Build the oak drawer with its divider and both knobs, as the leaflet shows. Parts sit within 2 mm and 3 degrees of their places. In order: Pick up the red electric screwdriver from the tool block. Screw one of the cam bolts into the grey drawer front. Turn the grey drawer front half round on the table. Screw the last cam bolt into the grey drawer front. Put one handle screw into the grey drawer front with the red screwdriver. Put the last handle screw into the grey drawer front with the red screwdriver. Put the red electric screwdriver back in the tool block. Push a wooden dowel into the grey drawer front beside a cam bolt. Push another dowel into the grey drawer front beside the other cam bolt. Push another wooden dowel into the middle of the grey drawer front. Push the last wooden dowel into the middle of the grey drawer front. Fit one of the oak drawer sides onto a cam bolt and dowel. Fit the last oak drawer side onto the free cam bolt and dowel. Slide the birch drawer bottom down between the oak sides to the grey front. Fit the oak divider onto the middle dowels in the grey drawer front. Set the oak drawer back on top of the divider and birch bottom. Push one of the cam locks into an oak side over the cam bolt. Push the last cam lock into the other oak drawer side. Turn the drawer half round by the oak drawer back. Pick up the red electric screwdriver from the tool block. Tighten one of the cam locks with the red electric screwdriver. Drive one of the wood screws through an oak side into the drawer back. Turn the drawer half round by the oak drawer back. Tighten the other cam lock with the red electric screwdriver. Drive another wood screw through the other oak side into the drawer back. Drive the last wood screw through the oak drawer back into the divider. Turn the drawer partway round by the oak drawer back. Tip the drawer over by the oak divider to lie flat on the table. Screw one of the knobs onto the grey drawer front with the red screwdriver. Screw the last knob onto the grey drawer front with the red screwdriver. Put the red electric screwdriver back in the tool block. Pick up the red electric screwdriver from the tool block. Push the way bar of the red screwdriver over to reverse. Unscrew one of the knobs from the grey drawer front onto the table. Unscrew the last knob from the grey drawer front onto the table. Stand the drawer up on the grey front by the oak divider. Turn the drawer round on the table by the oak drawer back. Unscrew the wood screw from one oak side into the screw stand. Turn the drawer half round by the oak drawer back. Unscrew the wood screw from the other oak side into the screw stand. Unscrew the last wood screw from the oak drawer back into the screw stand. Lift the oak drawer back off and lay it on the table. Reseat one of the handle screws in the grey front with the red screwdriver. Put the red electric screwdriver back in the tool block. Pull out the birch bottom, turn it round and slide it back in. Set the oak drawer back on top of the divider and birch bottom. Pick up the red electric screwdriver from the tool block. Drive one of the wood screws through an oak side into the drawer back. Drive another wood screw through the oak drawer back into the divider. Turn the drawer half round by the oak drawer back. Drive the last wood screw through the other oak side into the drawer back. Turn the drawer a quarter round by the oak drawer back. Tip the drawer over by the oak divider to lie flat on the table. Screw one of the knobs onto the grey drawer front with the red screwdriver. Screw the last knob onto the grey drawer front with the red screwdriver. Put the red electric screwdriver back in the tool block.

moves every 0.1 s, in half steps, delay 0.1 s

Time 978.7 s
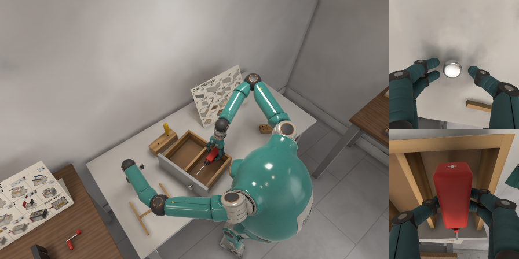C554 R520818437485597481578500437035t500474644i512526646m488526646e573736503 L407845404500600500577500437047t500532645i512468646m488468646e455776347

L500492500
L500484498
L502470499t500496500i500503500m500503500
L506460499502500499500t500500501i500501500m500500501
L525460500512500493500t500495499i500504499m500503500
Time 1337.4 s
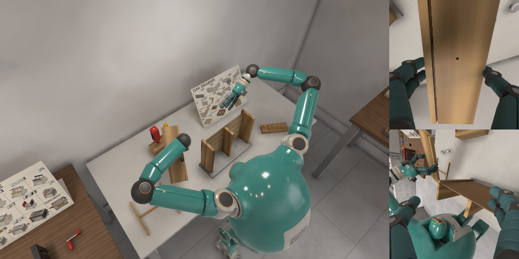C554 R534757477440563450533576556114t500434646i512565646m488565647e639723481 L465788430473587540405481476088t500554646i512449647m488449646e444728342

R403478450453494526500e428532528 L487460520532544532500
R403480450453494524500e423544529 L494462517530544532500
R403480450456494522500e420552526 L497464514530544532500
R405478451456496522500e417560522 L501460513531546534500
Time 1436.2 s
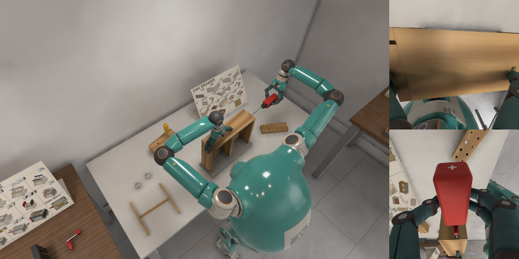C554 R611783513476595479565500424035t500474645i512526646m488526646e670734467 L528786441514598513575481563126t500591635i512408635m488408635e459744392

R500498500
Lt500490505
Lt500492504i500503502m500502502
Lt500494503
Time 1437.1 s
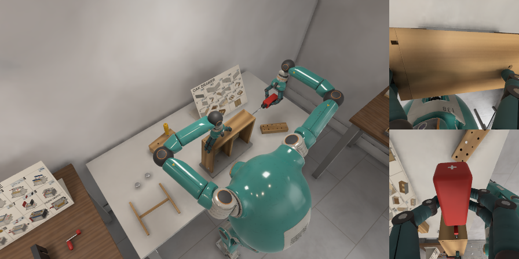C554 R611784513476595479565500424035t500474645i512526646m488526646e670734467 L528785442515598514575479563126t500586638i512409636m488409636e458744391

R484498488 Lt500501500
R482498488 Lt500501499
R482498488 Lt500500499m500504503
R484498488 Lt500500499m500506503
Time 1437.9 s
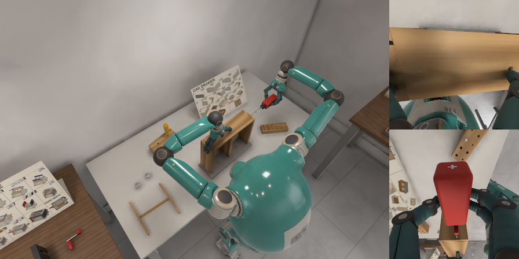C554 R610783512476595480565500424035t500474645i512526646m488526646e670734467 L527786441514598513575481564126t500591635i512405633m488407634e458744391

R480500487
R480500487 Li500510506m500508505
R481498485 Lt500498501i500511507m500509506
R481498485 Li500512507m500510506
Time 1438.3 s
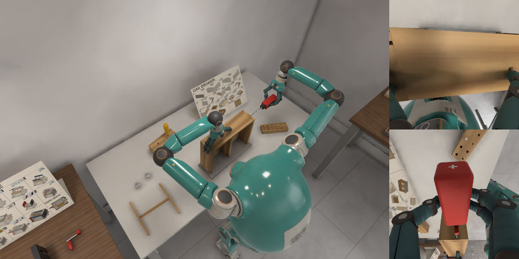C554 R609783512476595480565500424035t500475644i512526646m488527646e670734466 L526786441514598513575482564126t500593634i512405633m488407634e458744391

Li500512507
Li500513508m500511507
R479500485 Li500513508m500512507
Li500513508
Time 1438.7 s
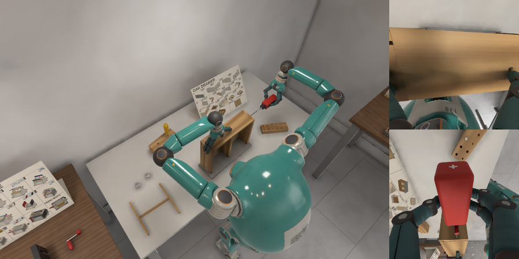C554 R609783512476595480565500424035t500475644i512527646m488527647e670734466 L526786441513598513575482564126t500593634i512406634m488407634e458744391

Lt500497502i500514508m500513507
R479498485
Li500515509m500513508
hold
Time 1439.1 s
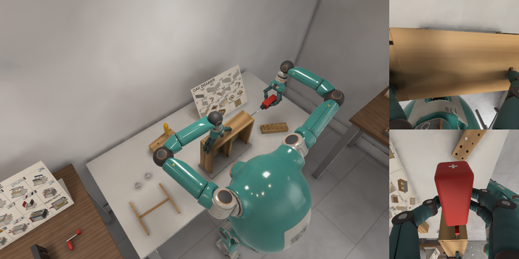C554 R609783511476595480565500424035t500475644i512527646m488527647e670734466 L526786441513598512575482564126t500593634i512407634m488408634e458744391

R478500487 Li500515509
Lm500514508
R479500485 Li500516509
Lt500496503i500517510m500515509
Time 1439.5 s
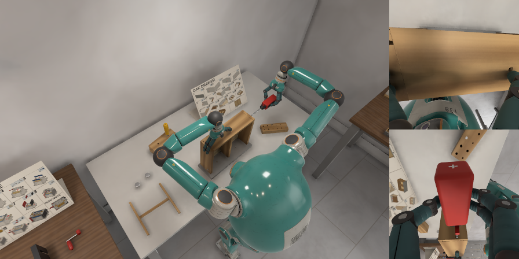C554 R609783511476595480566500425035t500475644i512527646m488527647e670734467 L526786441513598512575482564126t500593634i512407634m488407634e458744391

hold
R480498487 Li500517510m500515509
Li500517510
Li500518510m500516509
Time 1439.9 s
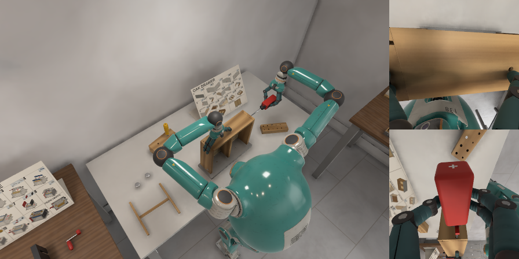C554 R608783511476595480566500425035t500475644i512527646m488527647e670734466 L526786441513598513575482564126t500593634i512407634m488408634e458744391

L510504509
hold
R480500487 Li500518510m500516509
hold
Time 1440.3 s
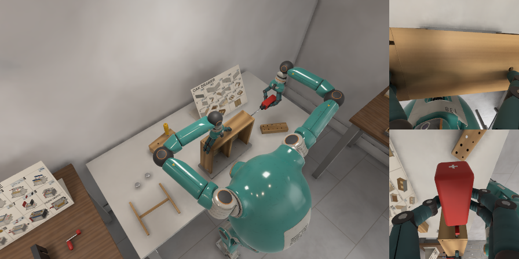C554 R608783511476595480566500425035t500475644i512527646m488527647e670734466 L526786441513598512575482564126t500593634i512408635m488408635e458744391

R480498487
R481498485 Lt500495503i500519510m500516509
hold
hold
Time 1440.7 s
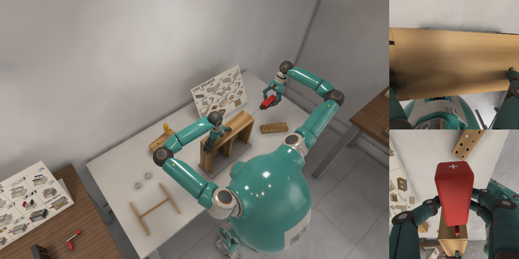C554 R608783510476595480566500425035t500475644i512527646m488527647e670733466 L526786441513598512575482564126t500592634i512408635m488408635e458744391

Lm500517509
hold
R480500487
Lm500516509
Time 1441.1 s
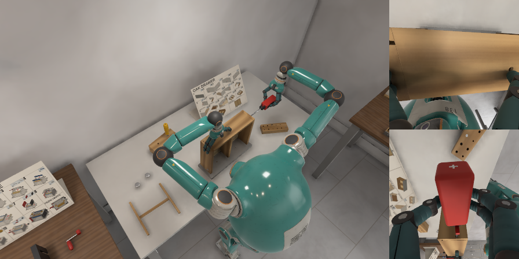C554 R608783510476595480566501425035t500475644i512527647m488527647e670733466 L526786441513598513575482564126t500592634i512409635m488409635e458744391

R480498487
hold
R480500487
R480500487
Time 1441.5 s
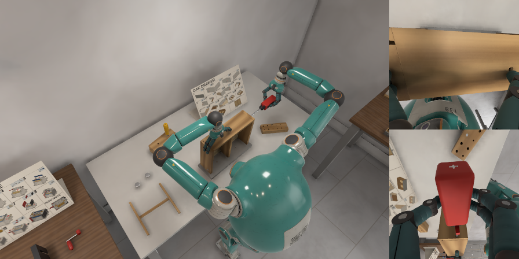C554 R607783510476595480566501425035t500476644i512527647m488527647e670733466 L526786441513598513575482564126t500592634i512409635m488409635e458744391

hold
hold
hold
R483498486 Li500518510
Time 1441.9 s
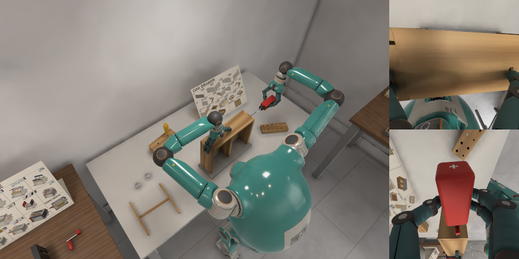C554 R607783510476595480566501425035t500476644i512527647m488528647e670734466 L526786441513598513575482564126t500592634i512409635m488409635e458744391

R481498485
hold
R480500487
hold
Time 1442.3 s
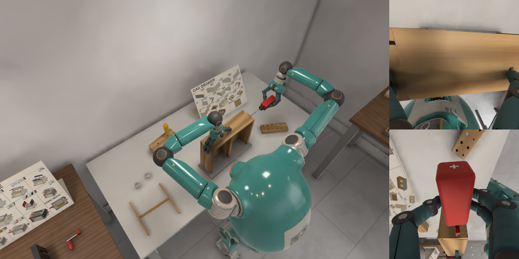C554 R607783509476595480566501424035t500476644i512527647m488528647e670733466 L526786441513598513575482564126t500592634i512409635m488409635e458744391

R481500485
hold
Lt500496502
hold
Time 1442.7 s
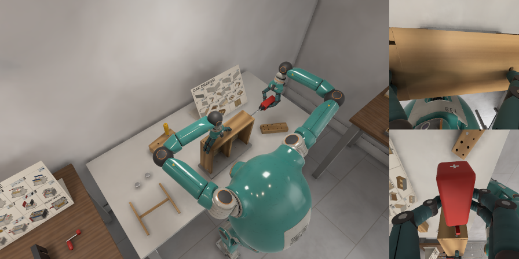C554 R606783509476595480566501425035t500476644i512528647m488528647e670733466 L526786441513598513575482564126t500592634i512409635m488409635e458744391

hold
hold
R482498488
hold
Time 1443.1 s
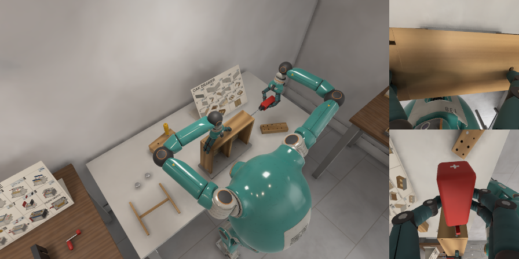C554 R606783509476595480566501425035t500476644i512528647m488528647e670733466 L526786441513598512575482564126t500592634i512409635m488409635e458744391

R481500485t500539478i500461482m500460482
hold
hold
hold
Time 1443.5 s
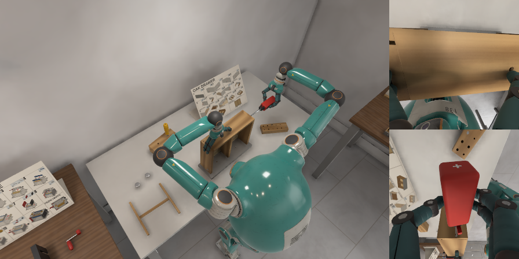C554 R606783509475595481566502425034t500478642i512530648m488530648e671733466 L526786441513598512575482564126t500592634i512409635m488409635e458744391

Lt500496503m500516509
hold
hold
hold
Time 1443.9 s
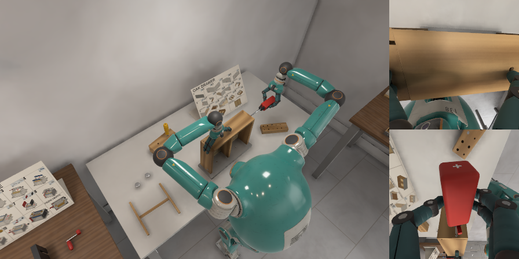C554 R606783509475595481566502425034t500478642i512530648m488530648e671733466 L526786440513598512575482564126t500592634i512409635m488409635e458744391

R487500493
R496500499
R511500513 Lt500497503i500518509
R527502525
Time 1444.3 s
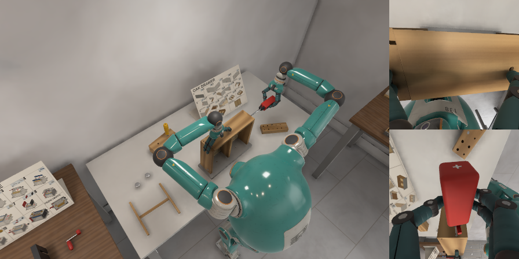C554 R606783509475595480566502425034t500478642i512529648m488530648e670733466 L526786440513598513575482564126t500592635i512410636m488410636e458744391

R530502528 Lm500511507
R524500522 Li500508504m500506504
R512498511 Lt500497502i500503502m500502502
Lt500497501i500500501m500501500
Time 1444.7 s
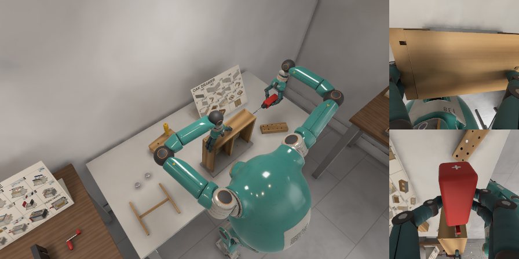C554 R611783514475594478566500425035t500477643i512529647m488529648e670734467 L527786441514598513575481564126t500592635i512421642m488419642e459744392

Li500498499m500499499
Lt500496501i500496498m500497498
Li500495497m500496497
Li500494497m500495497
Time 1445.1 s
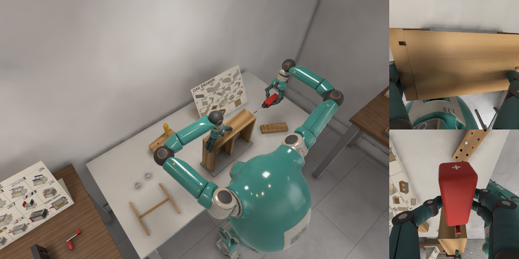C554 R612783514475594478566500425035t500477643i512529647m488529648e670734467 L528786442514598513575481564126t500592634i512418641m488417641e459744392

Li500494496m500495496
R500492500 L497498497t500497502i500495497m500495497
R500482500 L495488497
R500466500 L491468494i500498499
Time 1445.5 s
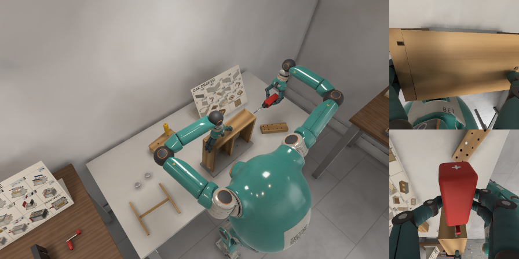C554 R612783514475594478566500425035t500477643i512529647m488529648e670734467 L528786442514598513575481563126t500591634i512412637m488412637e459744392

R500450500 L486442491t500500501
R500448500 L472436481502500500500t500502499
R498458500 L452446470504500501500t500503499
R499476498 L429468461506498501500t500502499
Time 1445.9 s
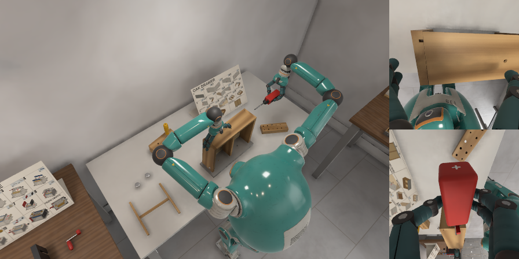C554 R612775514475594478566500425035t500477643i512529647m488529648e669734468 L525777440514598513575481563126t500590636i512410636m488409636e457739389

R500488500 L409486452508498502500
R500496500 L398498445510498502500
L394500442512498503500
Rt500540476i500462483m500461482 L394500442511498505500
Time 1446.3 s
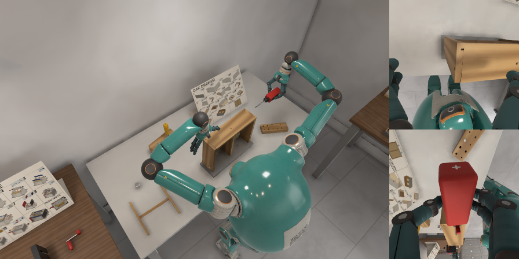C554 R612771514475594478566500425035t500477643i512529647m488529648e668734468 L509771431513597519575478563126t500592635i512410636m488409636e447740370

L396500445509498504500e478504367
L396502445510498502500
L396500445510498502500
L396502445509498504500
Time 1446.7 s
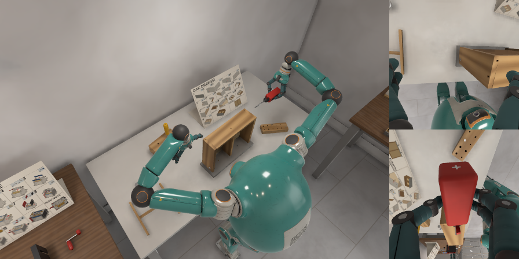C554 R612771514475594478566500425035t500477643i512529647m488529648e668734468 L486771420510596527574474562126t500592635i512410636m488409636e441741341

L396500445509498504500
L400500446510498502500
L403500449510498502500
L418500456509498504500
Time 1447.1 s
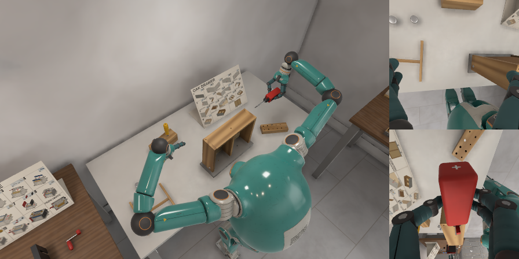C554 R612771514475594478566500425035t500477643i512529647m488529648e668734468 L460771407508593536573470561126t500592635i512410636m488409636e447738314

L441500470
L469500484504500501500
L489502495502500500500
hold
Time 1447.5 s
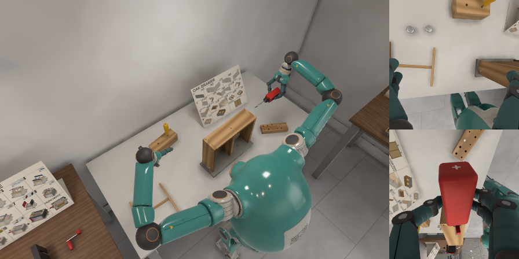C554 R612771514475594478566500425035t500477643i512529647m488529648e668734468 L447771400507591540574468560126t500592635i512410636m488409636e454732304

L500500500
hold
B497501500
B488503500
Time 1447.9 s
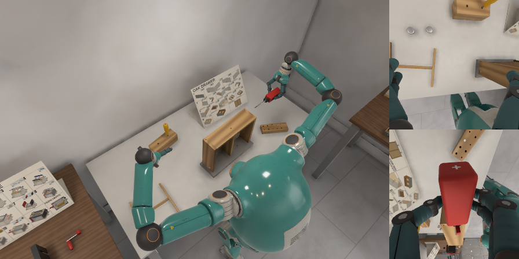C554 R612771514475594478566500425035t500477643i512529647m488529648e668734468 L447771400506591541574468560126t500592635i512410636m488409636e454732303

B475505500
B463508500
B452510501
B444512501
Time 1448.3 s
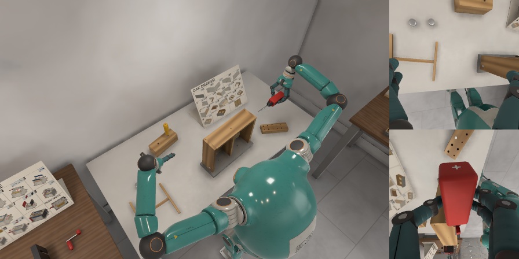C554 R617771504475594478566500425035t500477643i512529647m488529648e672734460 L452771389506591540574469560126t500592635i512410636m488409636e458732295

B439513501
B437514500
B439514500
B444513501
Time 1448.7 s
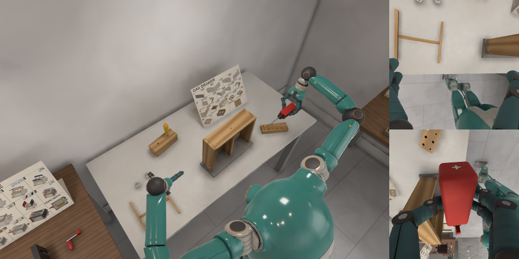C554 R628771479475594478566500425035t500477643i512529647m488529648e683734436 L463771364506591541573468560126t500592635i512410636m488409636e469732271

B451511501
B460508501
B471506500
B485503500
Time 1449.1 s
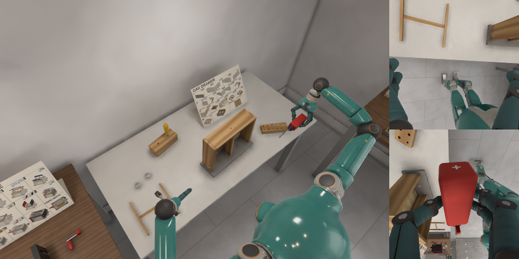C554 R636771460475594478566500425035t500477643i512529647m488529648e692734416 L472771345506591541573468560126t500592635i512410636m488409636e479732250

L497502505
Rm500462483
hold
hold
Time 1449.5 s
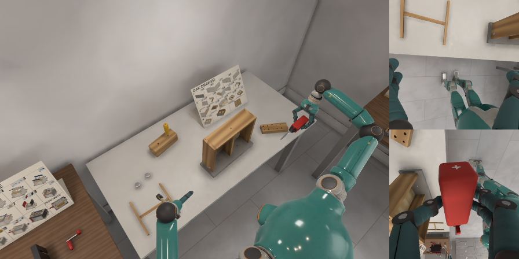C554 R637771459475594478566500425035t500477643i512529647m488529648e694734413 L473771344506591540573468560126t500592635i512410636m488409636e480732246

hold
hold
hold
hold
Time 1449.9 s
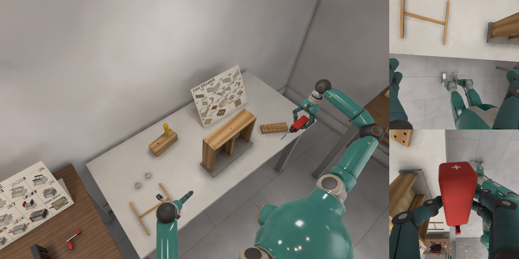C554 R637771458475594478566500425035t500477643i512529647m488529648e694734413 L473771343506591541573468560126t500592635i512410636m488409636e480732247

hold
hold
hold
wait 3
Re501508502
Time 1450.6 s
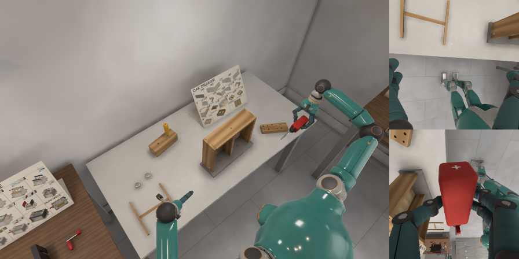C554 R637771458475594478566500425035t500477643i512529647m488529648e694734413 L473771343506591541573468560126t500592635i512410636m488409636e480732247

hold
Re501512502
hold
R502500500e501516504
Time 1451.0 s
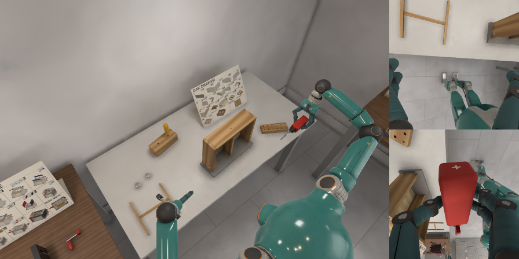C554 R637771458475594478566500425035t500477643i512529647m488529648e694735413 L473771343506591541573468560126t500592635i512410636m488409636e480732247

Re501518504
Re501518504
R499500504504496501500
R497504512512490501500
